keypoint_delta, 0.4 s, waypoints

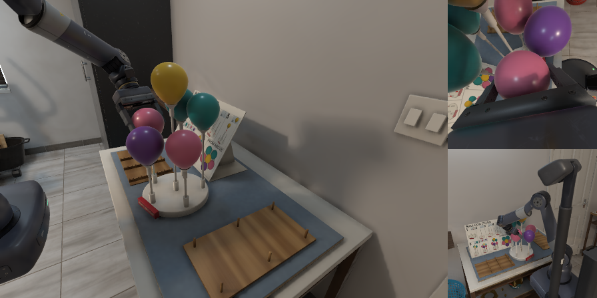R -227 245 641, 51 77 -39, -60 -1 -80, 98. Base. Camera 1340, 2 45 90, 100 -5 0

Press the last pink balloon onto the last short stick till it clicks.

R502507498497498493507498504 B500500500
